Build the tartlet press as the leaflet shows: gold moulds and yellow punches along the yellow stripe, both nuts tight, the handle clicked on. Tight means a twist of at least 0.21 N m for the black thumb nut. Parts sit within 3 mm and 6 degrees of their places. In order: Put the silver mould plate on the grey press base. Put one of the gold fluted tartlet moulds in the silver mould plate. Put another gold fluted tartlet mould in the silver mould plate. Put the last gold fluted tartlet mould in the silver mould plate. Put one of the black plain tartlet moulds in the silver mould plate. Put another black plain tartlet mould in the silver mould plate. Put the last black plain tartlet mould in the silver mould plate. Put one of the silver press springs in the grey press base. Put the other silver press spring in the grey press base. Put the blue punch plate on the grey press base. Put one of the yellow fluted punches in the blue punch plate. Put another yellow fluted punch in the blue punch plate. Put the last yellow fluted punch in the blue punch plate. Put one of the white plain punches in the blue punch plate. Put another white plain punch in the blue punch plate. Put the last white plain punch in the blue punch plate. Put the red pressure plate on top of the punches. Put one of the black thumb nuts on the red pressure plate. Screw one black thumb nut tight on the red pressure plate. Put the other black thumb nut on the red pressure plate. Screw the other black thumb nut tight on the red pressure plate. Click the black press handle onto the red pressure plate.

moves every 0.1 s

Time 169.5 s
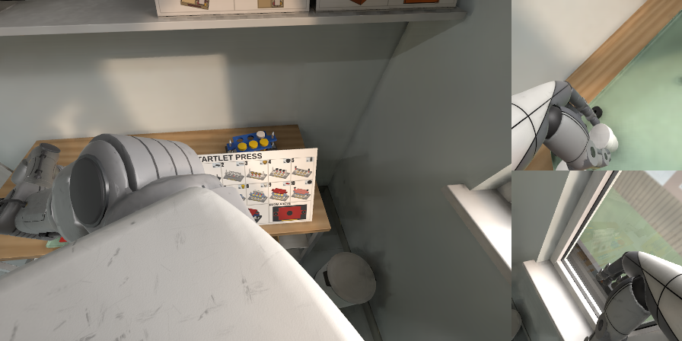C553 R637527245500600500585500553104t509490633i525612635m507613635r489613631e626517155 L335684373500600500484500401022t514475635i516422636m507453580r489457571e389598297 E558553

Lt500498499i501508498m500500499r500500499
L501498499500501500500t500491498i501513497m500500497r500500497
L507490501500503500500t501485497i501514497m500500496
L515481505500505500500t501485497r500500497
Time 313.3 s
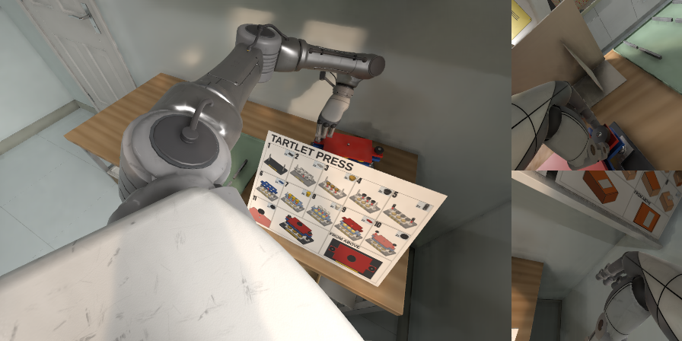C553 R615527290500600500585500553104t509490633i525612635m507613635r489613631e624503199 L559634389501600499556500583011t516468634i516429635m507453572r489456564e500557377 E558553

Lt500501500i501500500
Li501500500
Lt500501500i501500500
hold
Lt499502500i500498500
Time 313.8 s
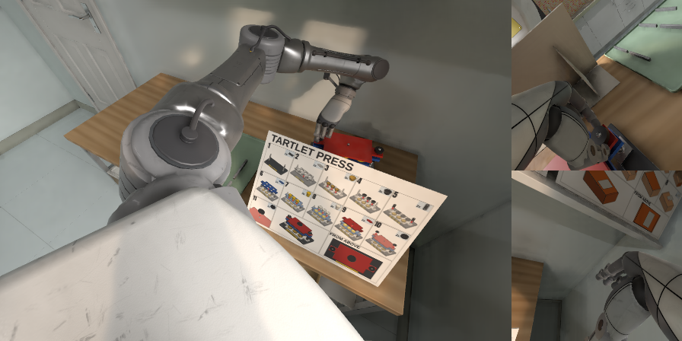C553 R615527290500600500585500553104t509490633i525612635m507613635r489613631e624503199 L559634390500600500559500580014t515470634i517426635m507453574r489456565e502557377 E558553

Li500498499
hold
Lt500502500i500499500m500500501r500500501
Lt500503500m500500504r500501503
Lt499503500m500500505r500501504
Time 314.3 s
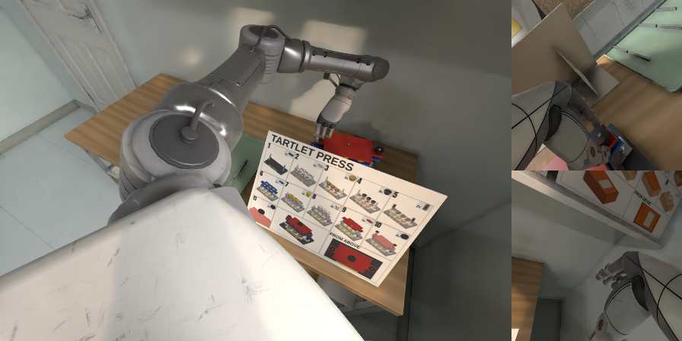C553 R615527290500600500585500553104t509490633i525612635m507613635r489613631e624503199 L559634390500600500559500580017t515472634i517424635m507453574r489456566e502557377 E558553

Li499499500r500500504
Lt500502500m500500502
Lm500500502
L499499498500498500500r500500501
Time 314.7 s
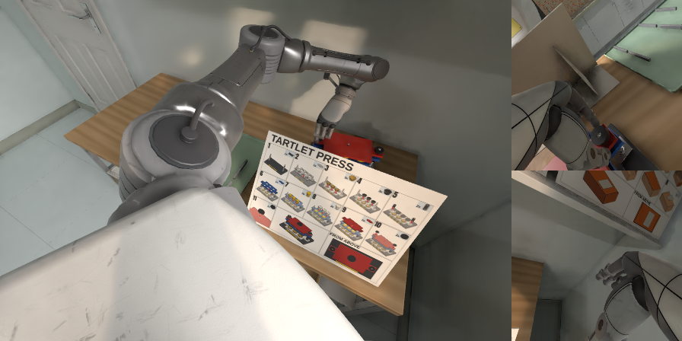C553 R615527290500600500585500553104t509490633i525612635m507613635r489613631e624503199 L559634390500600500559500580021t514475634i516423635m507453579r489456571e502557377 E558553

L499499498500483500500i500500501e498499501
L499499498500467500500
L499498499500458500500
L499499499500456500500t500499501i500502500e471497505
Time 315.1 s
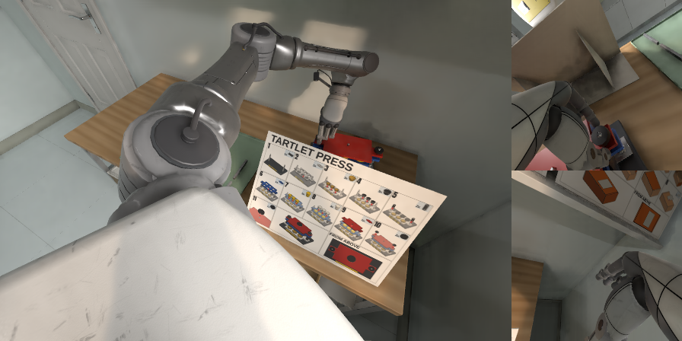C553 R615527290500600500585500553104t509490633i525612635m507613635r489613631e624503199 L559634389499600500525500597021t514476634i516423636m507453580r489457571e495556378 E558553

L499498499500456499500t501496501i500506500
L499498499500459499500i500507499
L499498499499473499500t501494500i500505500
L499498499499492499500t501494498i501508498m500500499r500500499e498499501
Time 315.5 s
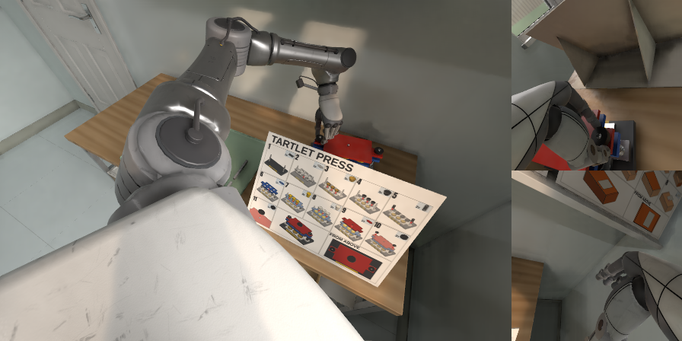C553 R615528290500600500585500553104t509490633i525612635m507613635r489613631e625503199 L560635389499600500474499597016t515472635i516426636m507453580r489457571e483554380 E558553

L500499500500515499500t501489497i502512497m500500497r500500497
L501499499500533499500t500491497i501510497m500500496
L500499499500542500500t501489498i502512497r500500497e540509493
L500499499501544500500t501489497i502514496m500500497r500500497
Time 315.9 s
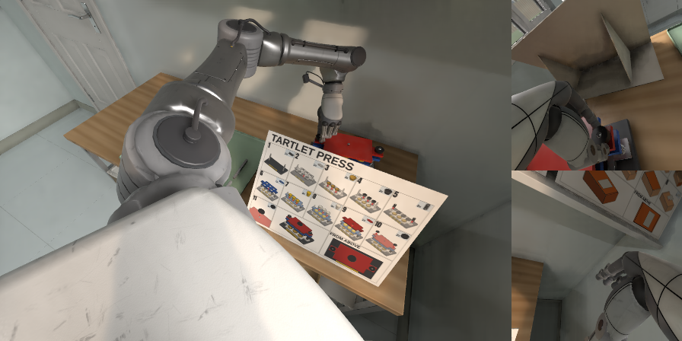C553 R616527290500600500585500553104t509490633i525612635m507613635r489613631e625503199 L559634389501600499509501600011t515469634i517429635m507453577r489457568e492556379 E558553

L500499499501544501500t501488497i502515496m500500497r500500497
L499499498501541501500t500491498i501512497
L500499499501526501500t500497499i500504499m500500501r500500501e522502495
L500499499501510501500t500500499i500499500m500500502r500500502
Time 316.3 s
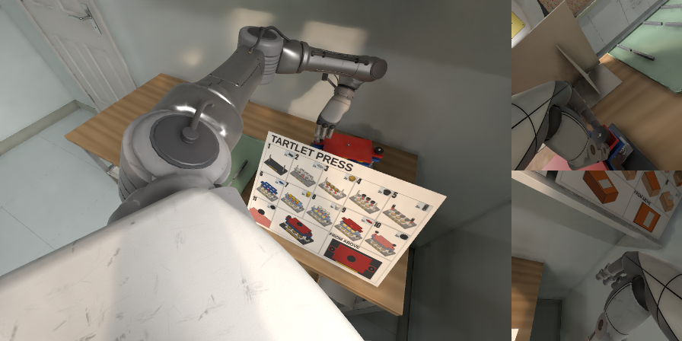C553 R615528290500600500585500553104t509490633i525612635m507613635r489613631e624503199 L559634389500600500558500581011t515469634i516429635m507453574r489457566e501557377 E558553

Lt500501500m500500502
Li501499500
Lt500501500
Lt500503500i501497500
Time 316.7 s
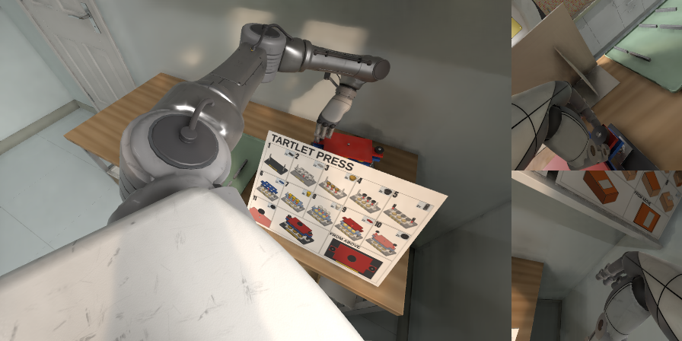C553 R615527290500600500585500553104t509490633i525612635m507613635r489613631e624503199 L560634390500600500560500580014t515470634i517426636m507453576r489457567e502556377 E558553

Lt499504500i500496500
hold
Lt499503500m500500502r500500502
Lm499500503r500500503
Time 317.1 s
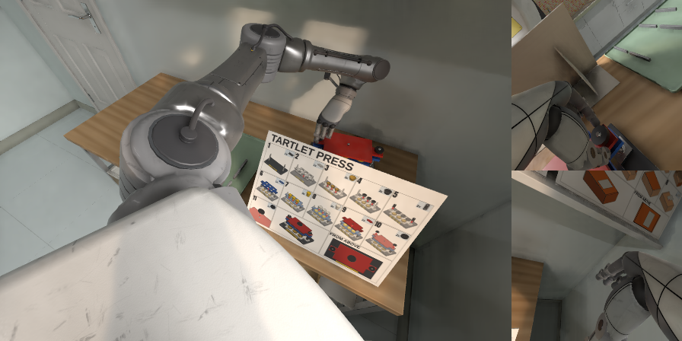C553 R615527290500600500585500553104t509490633i525612635m507613635r489613631e624503199 L559634390500600500560500580020t515474634i517423636m507453577r489457568e502556377 E558553

Lm499500503r500500503
hold
Lr500500501
Li499501500m500500501
hold
L499498498
L499497498500497500500
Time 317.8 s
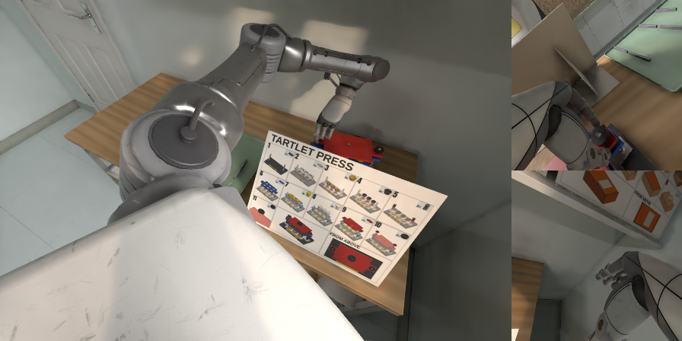C553 R615527290500600500585500553104t509490633i525612635m507613635r489613631e624503199 L559634389500600500560500580021t514475634i516423636m507454580r489457571e502556377 E558553

L499497499500480500500
L499498499500461500500
L498499499500451499500e471496507
L498498499500449499500
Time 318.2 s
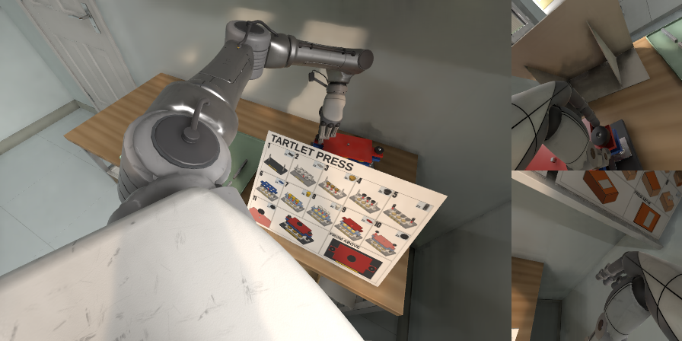C553 R615527290500600500585500553104t509490633i525612635m507613635r489613631e624503199 L559634389499600501509499600021t514475634i516423636m507454580r489457571e494556379 E558553

L499497499500449499500
L499498499500449499500e456489504
L500498498500449499500
L500498498499452498500
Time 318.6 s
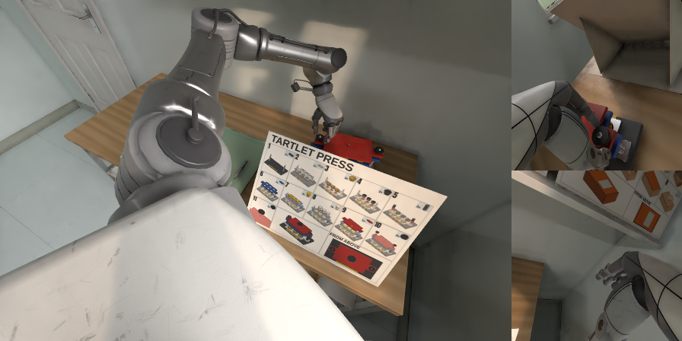C553 R616527290500600500585500553104t509490633i525612635m507613635r489613631e625503199 L560634389498600501440498580021t514475634i516423636m507454580r489457571e476550381 E558553

L499498498499469498500
hold
hold
L501499499500500499500i500503500
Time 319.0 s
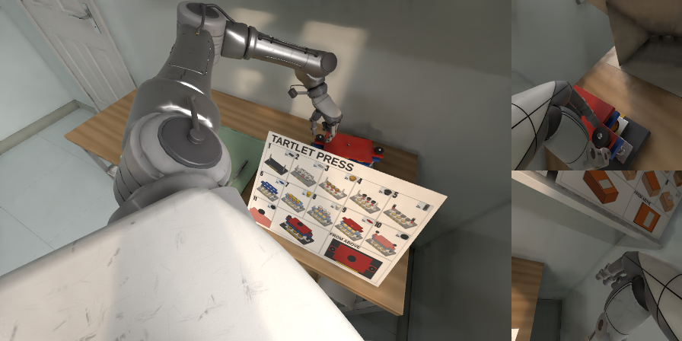C553 R616527290500600500585500553104t509490633i525612635m507613635r489613631e625503199 L560634389499600500426500567021t514475634i516423636m507454580r489457571e469548380 E558553

Lt501496501i500506500
Lt501493501i500509500
Lt502490501i500506500
L499499498t501495500i500504500
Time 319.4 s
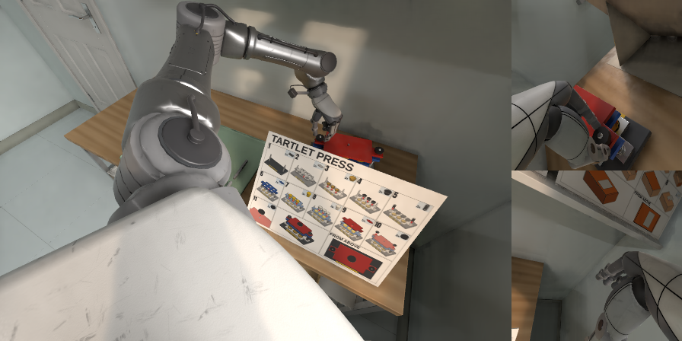C553 R616527290500600500585500553104t509490633i525612635m507613635r489613631e625503199 L560634390500600500426500567013t515470635i516428636m507454580r489457571e469548380 E558553

Lt501492497i502511497m500499499r500500499
Lt501483494i503521493m500500497r500500497
Lt502475490i504528489m500500496
Lt502474491i504526490r500500497
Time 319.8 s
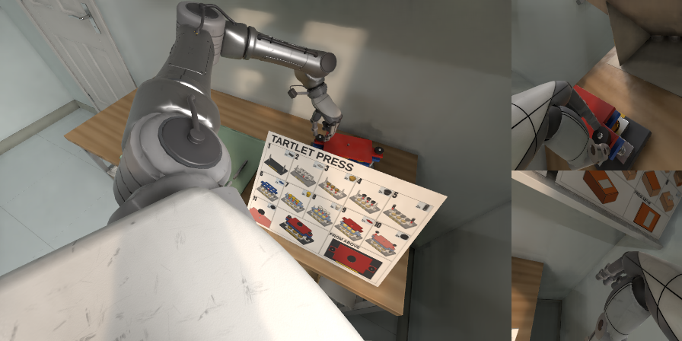C553 R616528290500600500585500553104t509490633i525612635m507613635r489613631e625503199 L559634389500600499426500567011t515469634i516431635m507453577r489457568e468548380 E558553

Lt503474491i505526490m500500497r500500497
L499498499500503500500t502474491m500500497r500500497
L499498499501516500500t502474491m500500497r500500497e517506501
L499499498501530500500t502475492m500500497r500499497
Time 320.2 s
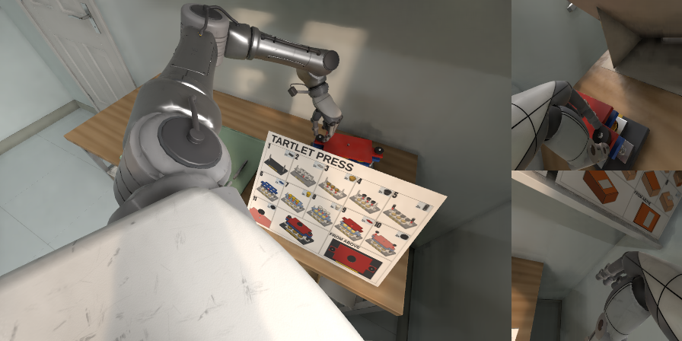C553 R616527290500600500585500553104t509490633i525612635m507613635r489613631e625503199 L560634390500600500432500574011t515469634i519431636m507453573r489457565e471549380 E558553

L499499498500538500500t502475492m500500497r500499497
L499498498500538501500t502475492m500500497
L499498499500536501500t502475492m500499497r500499498e540510497
L499499499501533501500t502475492
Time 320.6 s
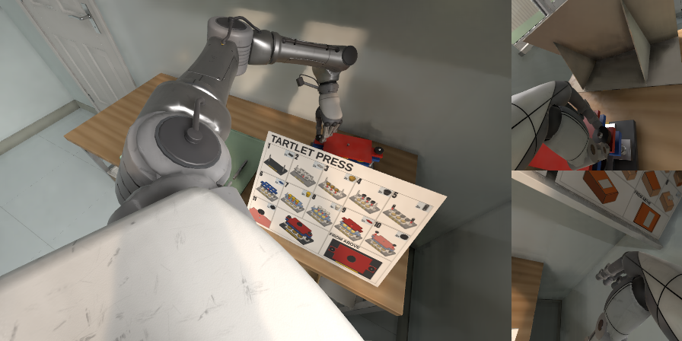C553 R615528290500600500585500553104t509490633i525612635m507613635r489613631e624503199 L559634389501600499486501599011t515468634i519430636m507452569r489455561e484554380 E558553

L499499499501531501500t503475492m500499498r500499499
L499499499501528501500t503475492m500499499r500499499
L499498499501518501500t503475492
Lt503475492
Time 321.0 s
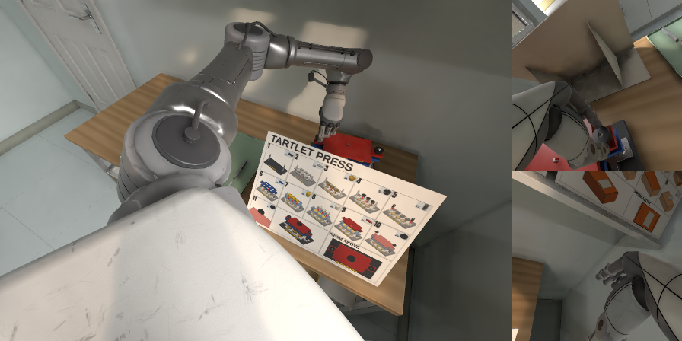C553 R615528290500600500585500553104t509490633i525612635m507613635r489613631e624503199 L559634389500600500519500598011t515468634i519430636m507451568r489454560e493556379 E558553

Lt503475492
Lt503475492
L498499499500501500500t503475491
L498499499500508500500
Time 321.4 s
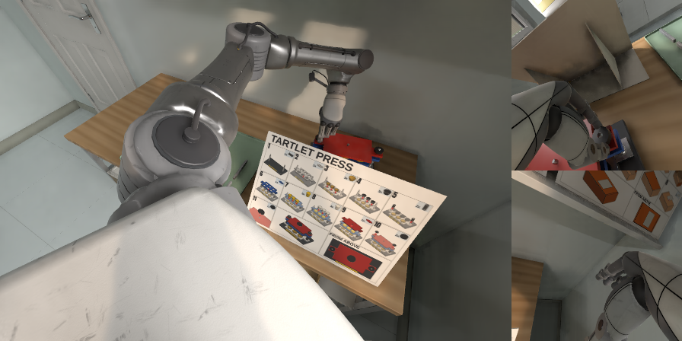C553 R615528290500600500585500553104t509490633i525612635m507613635r489613631e624503199 L559634389500600500521500598011t515468634i519430636m507451568r489454560e494557379 E558553

L499499500500514500500
L499499499501518500500
L499498499501519500500e517499496
L499498499501519501500
